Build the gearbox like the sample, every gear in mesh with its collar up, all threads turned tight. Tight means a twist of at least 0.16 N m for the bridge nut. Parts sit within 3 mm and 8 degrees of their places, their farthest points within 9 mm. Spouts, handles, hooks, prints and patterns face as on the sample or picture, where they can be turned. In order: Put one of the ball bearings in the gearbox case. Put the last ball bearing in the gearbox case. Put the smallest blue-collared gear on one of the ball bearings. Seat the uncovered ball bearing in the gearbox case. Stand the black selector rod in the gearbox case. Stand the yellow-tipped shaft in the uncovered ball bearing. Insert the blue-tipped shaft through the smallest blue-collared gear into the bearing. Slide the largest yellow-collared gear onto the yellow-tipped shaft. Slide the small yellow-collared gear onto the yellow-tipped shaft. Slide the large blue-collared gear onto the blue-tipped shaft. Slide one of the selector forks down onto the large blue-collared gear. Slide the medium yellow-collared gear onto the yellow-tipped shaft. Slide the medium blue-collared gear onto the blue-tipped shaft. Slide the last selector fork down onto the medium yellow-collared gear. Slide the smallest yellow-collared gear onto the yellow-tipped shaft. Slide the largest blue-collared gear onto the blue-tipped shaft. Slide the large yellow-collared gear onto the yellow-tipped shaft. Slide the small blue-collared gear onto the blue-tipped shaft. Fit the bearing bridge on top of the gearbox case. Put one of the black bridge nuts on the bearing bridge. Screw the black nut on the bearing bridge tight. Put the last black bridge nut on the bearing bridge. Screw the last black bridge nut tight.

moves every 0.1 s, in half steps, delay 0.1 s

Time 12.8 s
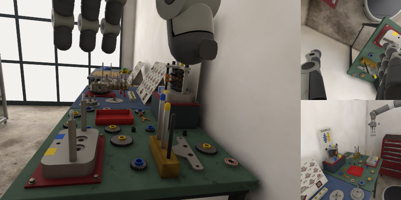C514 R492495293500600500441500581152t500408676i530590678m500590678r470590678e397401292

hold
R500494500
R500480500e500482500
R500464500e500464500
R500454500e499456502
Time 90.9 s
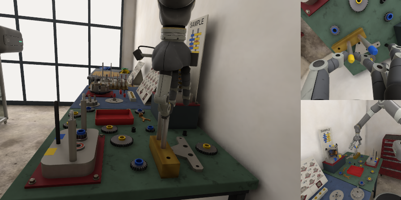C514 R515535364503600507540492591009t500482675i530601674m500514677r470600675e437403353

R500450502i500495502
R498444502
R488454498
R472472496e473478492
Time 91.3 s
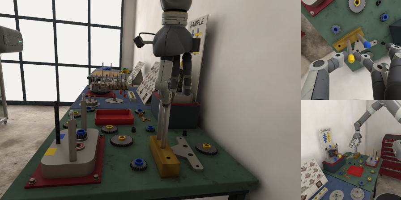C514 R515525364504600507539492592009t500482675i530596675m500514677r470599675e433398354

R444482493
R414486491500502500500
R392486490
R384488489502502500500
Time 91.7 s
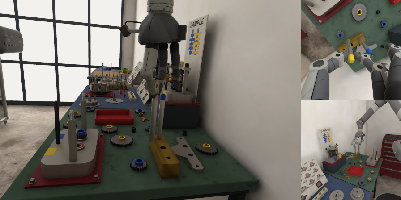C514 R503520363504600507540492591009t500482675i530596676m500514677r470599675e423390354

R391490488502502502500
R405492488
R434498494500502502500
R462502497
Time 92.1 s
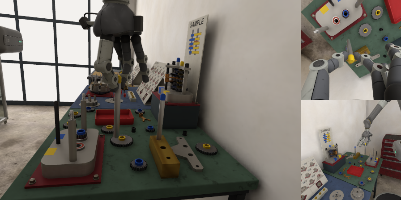C514 R480518360504600508541491591008t500482675i530596676m500514677r470599675e407379356

R484506498
R496508498
hold
hold
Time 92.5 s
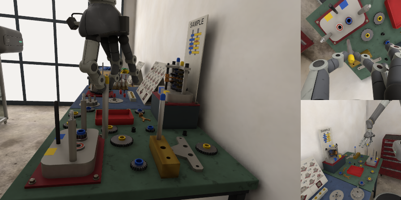C514 R474519360504600507542492590008t500482675i530596676m500514677r470599675e405378356

hold
hold
R488500498
R472502494
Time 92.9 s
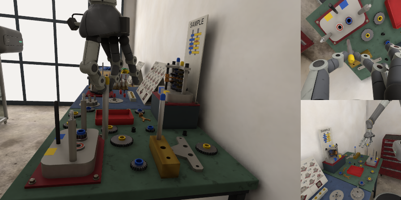C514 R474520360504600507542492590009t500482675i530596676m500514677r470599675e405378356

R451502492
R435504488
R439506488
R451506492
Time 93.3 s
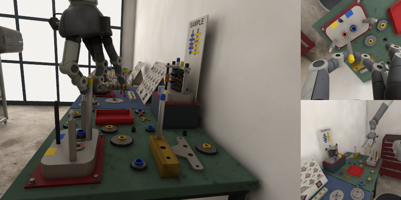C514 R463521358504600507542492590008t500482675i530596676m500514677r470599675e399375357

R471510494
R488514498
R498516500
R500514500
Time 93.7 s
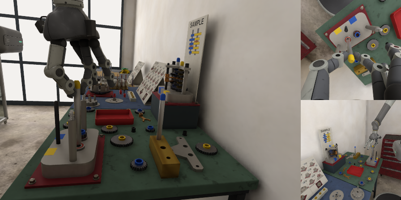C514 R457523357504600507542492590009t500482675i530596676m500514677r470599675e397374357

R500510500
R500506500
hold
hold
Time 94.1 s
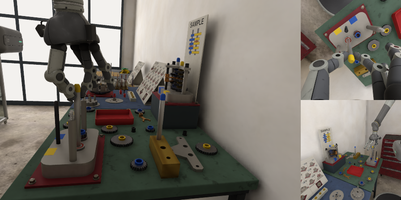C514 R457525356504600507542492590008t500482675i530596676m500514677r470599675e398375356

hold
R498512502t500524489m500463479
R498524502t500526487m500460476
R498532500t500527486m500459475
R498538500
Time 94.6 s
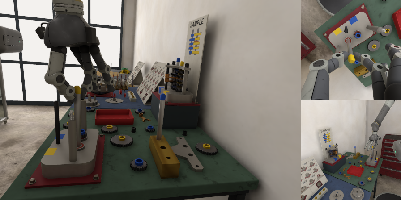C514 R457527357504600507542492590008t500483675i530596676m500514677r470599675e400376355

R498538500t500526487i500499501
R498536500
R498530500
R498524502
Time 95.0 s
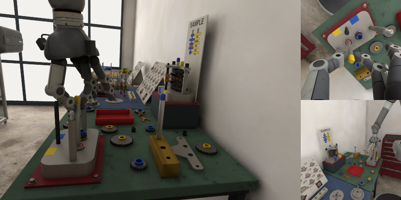C514 R457534356504600507542492590008t500483674i530595676m500515677r470599675e405379353

R500520502
R498520502
hold
hold
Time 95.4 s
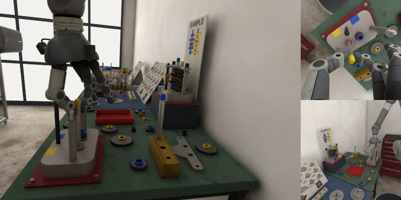C514 R457535356504600507542492590008t500484674i530595677m500515677r470599675e407380352

R498508502
R498500502
R500500502
hold
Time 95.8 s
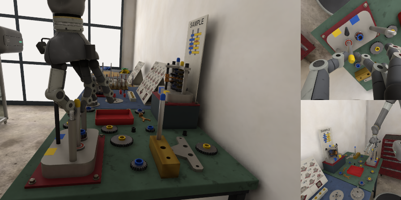C514 R457535356504600507542492590008t500483674i530595677m500515677r470599675e406380352

R500500500
hold
Rt500520491m500467483
Rt500507498m500488496
Rt500499500m500501500
R500498500t500498500m500502500
Rt500497499m500503499
R500498500t500497499m500503499
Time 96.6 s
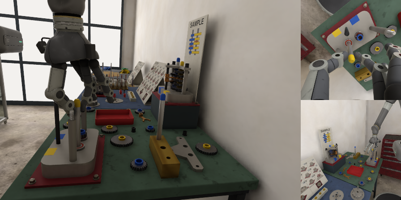C514 R457535356504600507542492590013t500481675i530595677m500518678r470599675e406380352

R500496500
R500484500t500498500i500504498m500503500r500503498
R500468500t500498501i500516491m500503501r500513492
R504446502t500497501i500517491r500519488
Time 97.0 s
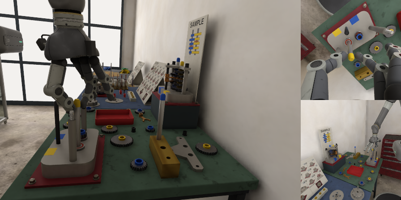C514 R457532356504600507542492590019t500478674i530596676m500520677r470600674e404379353

R511428506t500497501i500516490m500502501r500519487
R529434512i500515489r500512491
R552452519t500498501i500511491r500508493
R583476529502502500500i500510492
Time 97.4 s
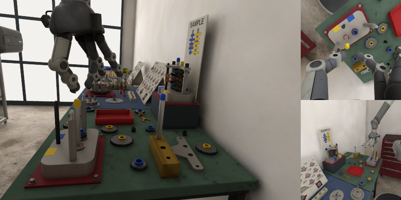C514 R462518358504600507542492590023t500476675i530617664m500522678r470620661e396373359

R602494535e561528482
R610502540500502500500r500502498e573536483
R612504541500502500500i500501499
R611502543500502500500
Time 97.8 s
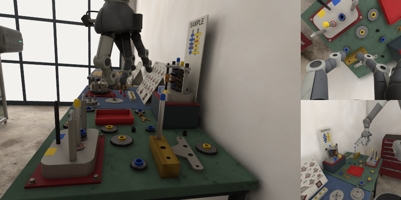C514 R484516366503600508543492590024t500475676i530624657m500522678r470624657e408378357

R610502540500504498500
R598506537
R583508531
R556512519
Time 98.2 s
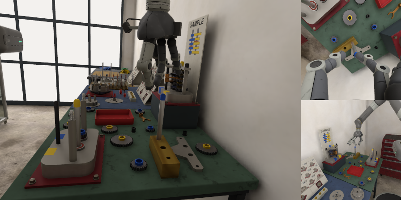C514 R507517375503600508545492589024t500475676i530624657m500522678r470624657e424389358

R529514510
R510508503
hold
R498500500
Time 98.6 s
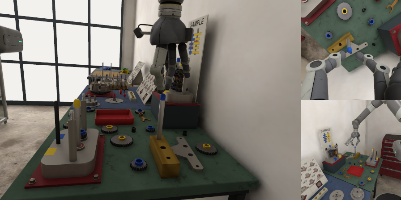C514 R513520377504600508545491589024t500475676i530624657m500522678r470624657e431394360

R498502500500502500500
hold
R500500500
R500500500
R500508500
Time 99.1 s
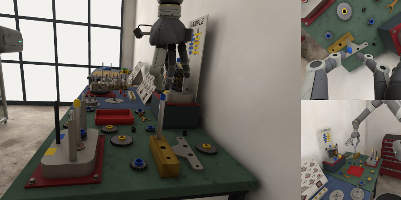C514 R513520377504600508546491588024t500475676i530624657m500522678r470624657e431394360

R498520500
R498532500
R500538500
R500534502
